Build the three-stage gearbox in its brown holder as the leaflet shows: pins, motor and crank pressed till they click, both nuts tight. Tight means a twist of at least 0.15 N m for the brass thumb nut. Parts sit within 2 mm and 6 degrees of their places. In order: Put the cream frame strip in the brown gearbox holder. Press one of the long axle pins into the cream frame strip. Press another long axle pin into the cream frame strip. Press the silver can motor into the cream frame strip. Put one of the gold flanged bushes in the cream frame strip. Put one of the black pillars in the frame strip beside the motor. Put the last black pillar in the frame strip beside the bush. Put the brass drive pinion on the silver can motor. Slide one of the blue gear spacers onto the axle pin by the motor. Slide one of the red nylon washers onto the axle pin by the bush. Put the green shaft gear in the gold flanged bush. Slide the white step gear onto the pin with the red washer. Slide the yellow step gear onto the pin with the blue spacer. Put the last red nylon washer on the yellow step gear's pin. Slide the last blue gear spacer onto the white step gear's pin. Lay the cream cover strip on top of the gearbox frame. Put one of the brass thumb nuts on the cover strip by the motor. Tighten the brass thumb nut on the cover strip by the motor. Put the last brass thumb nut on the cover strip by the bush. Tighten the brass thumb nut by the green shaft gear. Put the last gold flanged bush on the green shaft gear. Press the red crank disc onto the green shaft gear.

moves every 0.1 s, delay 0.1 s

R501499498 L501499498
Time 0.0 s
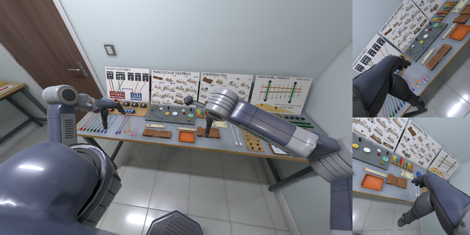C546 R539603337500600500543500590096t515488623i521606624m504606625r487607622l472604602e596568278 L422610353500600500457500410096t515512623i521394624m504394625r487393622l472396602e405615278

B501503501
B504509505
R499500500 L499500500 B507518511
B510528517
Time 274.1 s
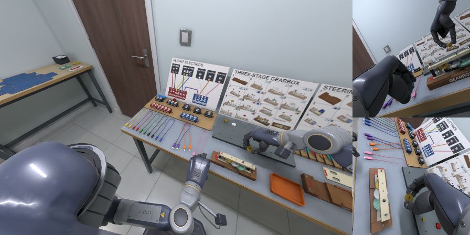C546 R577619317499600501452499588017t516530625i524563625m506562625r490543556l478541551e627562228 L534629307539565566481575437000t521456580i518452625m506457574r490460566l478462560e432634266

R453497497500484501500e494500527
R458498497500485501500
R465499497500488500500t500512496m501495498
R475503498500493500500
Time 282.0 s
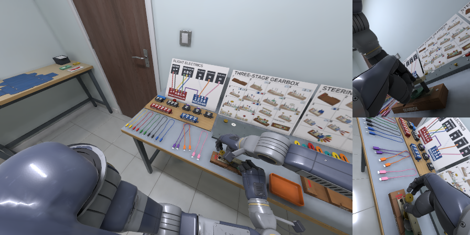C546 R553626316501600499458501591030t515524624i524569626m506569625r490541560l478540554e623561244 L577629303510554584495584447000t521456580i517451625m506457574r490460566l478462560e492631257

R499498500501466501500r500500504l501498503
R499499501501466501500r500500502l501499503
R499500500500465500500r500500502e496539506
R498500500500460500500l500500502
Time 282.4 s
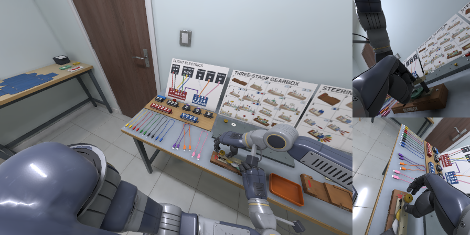C546 R553626317500600500419500559030t515524624i524569626m506569625r490541565l479539558e623570243 L576629303510554584495584447000t521456580i517451625m506457574r490460566l478462560e492631257

R499500499500453500500r500500502
R499500499500449500500
R498500500500449500500
R498500500500453499500e476496539
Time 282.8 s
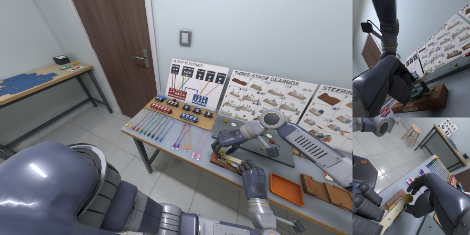C546 R553626316500600500400500500030t515524624i524569626m506569625r490541566l479539559e618578252 L576629303510554584495584447000t521456580i517451625m506457574r490460566l478462560e492631257

R499500500500459499500e477489535
R500499500500467499500e481485527
R499499500500476500500
R500499500500486500500
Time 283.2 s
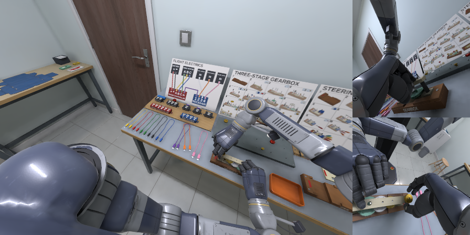C546 R553625316500600500416500446030t515524624i524569626m506569625r490541566l479539559e609574266 L577629303510554584495584447000t521456580i517451625m506457574r490460566l478462560e492631256

Li502509496
Li501508497
R499500499
Li501507497
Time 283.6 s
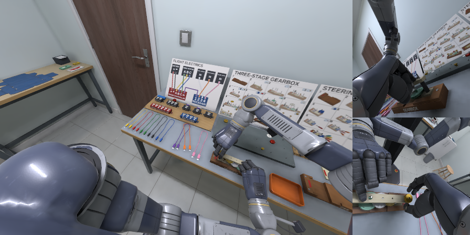C546 R553625316500600500420500440030t515524624i524569626m506569625r490541566l479539559e606574269 L577629303510554584495584447000t521456580i517451625m506457574r490460566l478462560e492631256

Re499506500
Re497515500
Re495521500 Li501507497
Re493523500 Li501506497
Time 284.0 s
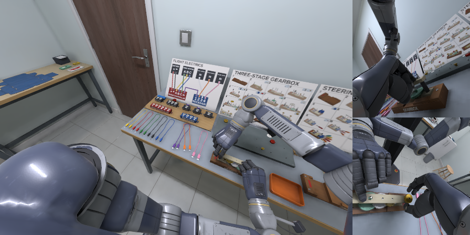C546 R553625316500600500420500440030t515524624i524569626m506569625r490541566l479539559e605579268 L577629303510554584495584447000t521456580i517451625m506457574r490460566l478462560e492631256

R499500500e493520500
Re496511500 Li501506498
Li501505498
hold
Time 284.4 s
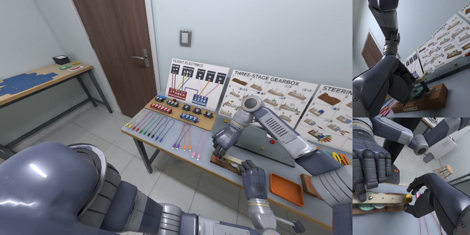C546 R553625316500600500420500440030t515524624i524569626m506569625r490541566l479539559e604585268 L577629303510554584495584447000t521456580i517450625m506457574r490460566l478462560e492631257

hold
Rt500504501i500494500m500495500
hold
Rt500504500i500494500m500495500
Rt500501500i500494500m500495500
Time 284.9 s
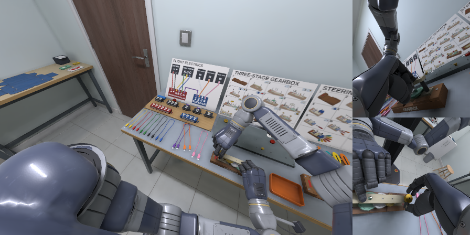C546 R553625316500600500420500440022t515527625i524563626m506565625r490541566l479539559e604584268 L577629303510554584495584447000t521456580i517450625m506457574r490460566l478462560e492631256

Ri500494500m500495500 Li501505498
Ri499498500m500495500
Rm500495500
Rt500506498i499495498m500499499r500500499
Rt501511497i499492498m500498498r500500498l500501499
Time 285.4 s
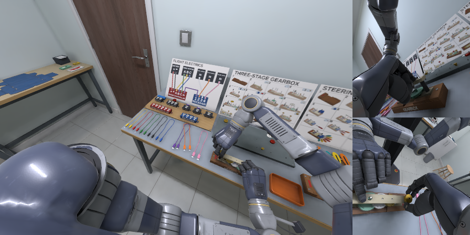C546 R553625316500600500420500440019t515527625i524561626m506561626r490541566l479539559e604584268 L577629303510554584495584447000t521456580i517450625m506457574r490460566l478462560e492631257

Rr500500497l501500497 Li500505498
Rm500497498r500500497l501501497
Rt500509498m500496499r500500497
Rr500500497l501500498
Rt500510498r500500497l500500498
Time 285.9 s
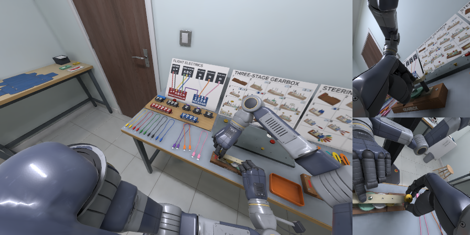C546 R553625316500600500420500440018t515528624i524561626m506561625r490541562l479540556e604584268 L577629303510554584495584447000t521456580i517450625m506457574r490460566l478462560e492631257

Rr500500497l500500498
R500500500500502499500r500500497l500500498
R500500500500509499500m500496498l500501498 Li500504498
R500500500501517500500r500501497l500501498
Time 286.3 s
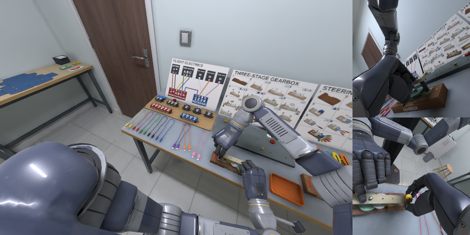C546 R553625316500600500417500445018t514528624i524561626m506561625r490541559l479540553e605585267 L577629303510554584495584447000t521456580i517450625m506457574r490460566l478462560e492631256

R500500500501527500500t501511497i499492497
R500500500500536500500t502512497i498491497m500494498l500501499e518510473
R500500500500544500500t503512497r499501499l500501499
R500500500500549500500
